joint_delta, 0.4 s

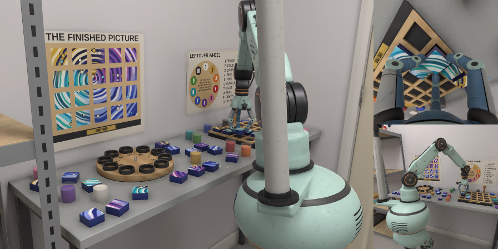R joints 58 38 92 9 47 -66, 275 -463 912, 0 1 -100, 100 4 0, 49, tips 0 -32 146, 28 16 146, -29 16 146. Torso joints 279. Base. Camera -272 890 1297, 50 -83 -25, -85 -52 2

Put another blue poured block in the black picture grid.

R497507503501489516484t500510497i485493495m515491495
